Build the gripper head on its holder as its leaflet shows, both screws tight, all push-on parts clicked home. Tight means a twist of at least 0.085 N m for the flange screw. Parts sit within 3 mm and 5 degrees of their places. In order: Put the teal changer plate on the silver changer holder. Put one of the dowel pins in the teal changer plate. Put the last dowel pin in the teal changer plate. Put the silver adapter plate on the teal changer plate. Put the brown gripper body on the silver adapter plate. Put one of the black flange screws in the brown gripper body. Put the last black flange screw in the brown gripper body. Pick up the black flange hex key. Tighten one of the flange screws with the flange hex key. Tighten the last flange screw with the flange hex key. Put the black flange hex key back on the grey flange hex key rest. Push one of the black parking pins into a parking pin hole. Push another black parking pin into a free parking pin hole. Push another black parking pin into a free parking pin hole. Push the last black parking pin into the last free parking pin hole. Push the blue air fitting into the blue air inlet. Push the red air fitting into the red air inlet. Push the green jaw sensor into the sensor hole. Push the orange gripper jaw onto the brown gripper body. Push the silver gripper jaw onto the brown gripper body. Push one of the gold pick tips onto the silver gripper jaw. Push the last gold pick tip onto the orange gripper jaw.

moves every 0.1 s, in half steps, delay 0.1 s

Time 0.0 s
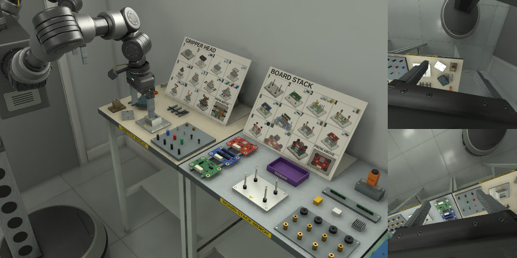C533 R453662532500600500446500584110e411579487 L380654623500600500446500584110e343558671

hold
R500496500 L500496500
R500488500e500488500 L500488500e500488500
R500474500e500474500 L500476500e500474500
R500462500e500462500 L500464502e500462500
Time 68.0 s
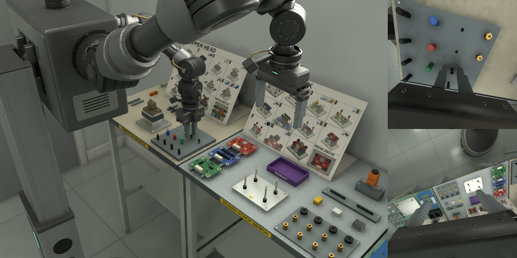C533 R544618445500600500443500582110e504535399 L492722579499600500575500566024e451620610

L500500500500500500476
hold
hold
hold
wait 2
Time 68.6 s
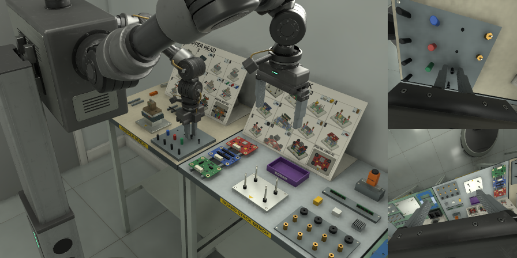C533 R544618445500600500443500582110e504535399 L492722579499600500575500566018e451620610

hold
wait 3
L500492502
L500484502
L500470500
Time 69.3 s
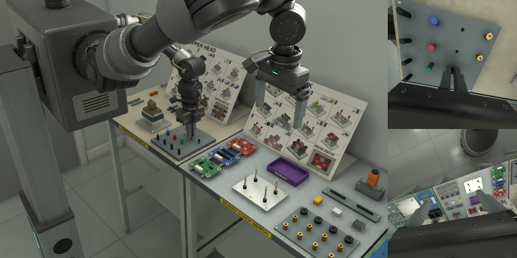C533 R544618445500600500443500582110e504535399 L492722579499600500575500566009e451620610

L498456500
L495438505
L489422510e497446530
L482408516e491434539
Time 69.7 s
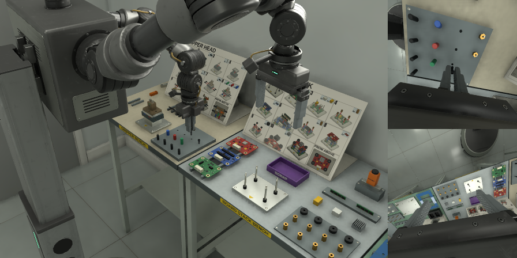C533 R544618445500600500443500582110e504535399 L491713580500600500575500566009e451615614

L474402523e486426542
L466408529e479416544
L459424535e473424543
L448442545
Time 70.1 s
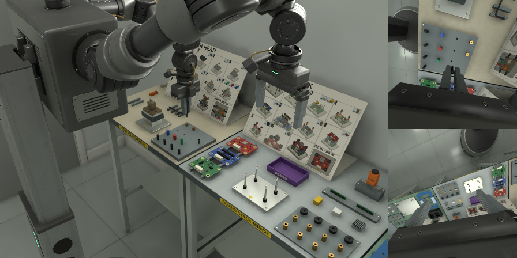C533 R544618445500600500443500582110e504535399 L487694584500600500575500566009e448599622

L437458555
L427480563
L423490570
L419498573
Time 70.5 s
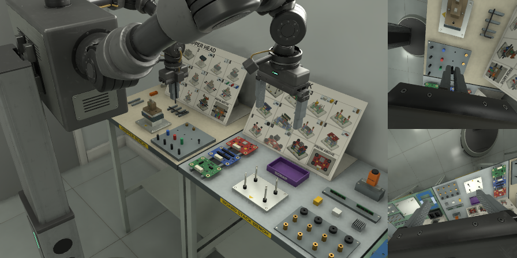C533 R544618445500600500443500582110e505535399 L474684594500600500575500566009e436591634

L417500572e410492558
L420506569e412494551
L424510566
L437520557
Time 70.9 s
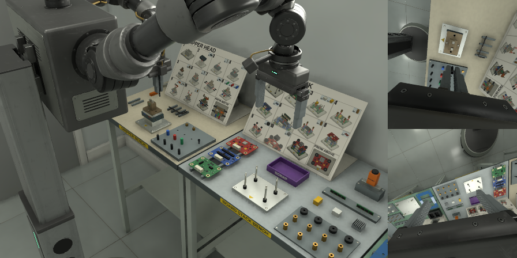C533 R544618445500600500443500582110e504535399 L460684608500600500575500566009e417590646

L450532545
L466542531
L479548520
L490550508
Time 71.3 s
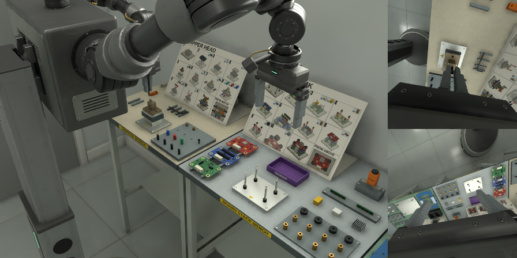C533 R544618445500600500443500582110e504535399 L446691619499600500575500566009e404594652

L498546501
L500534498
L500522500
L500512500
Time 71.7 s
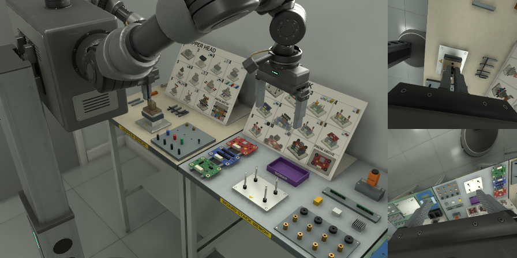C533 R544618445500600500443500582110e504535399 L445700620499600500575501566009e404600651

hold
hold
hold
hold
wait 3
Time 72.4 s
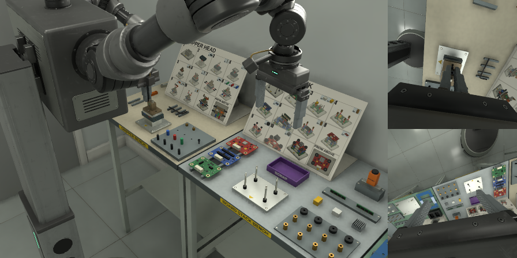C533 R544618445500600500443500582110e504535399 L445701620499600500575500566009e404601651

L500504502
L500506502
L498510501
L498510500
L498510500
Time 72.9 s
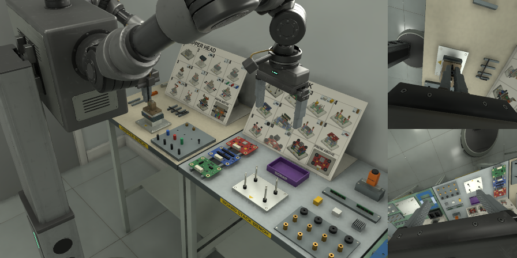C533 R544618445500600500443500582110e504535399 L445703620499600500575500566009e403602651

L500510500
L500512500
L500512500
L500510500500500498500
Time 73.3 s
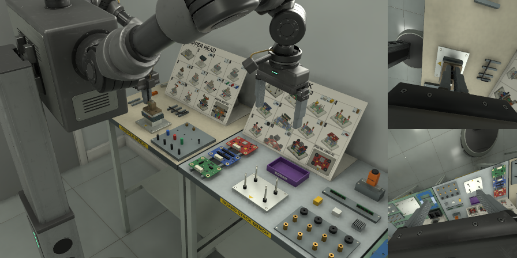C533 R544618445500600500443500582110e504535399 L445705620499600500575500566009e404604651

L500510500
L500510500
L500510500
L500510500
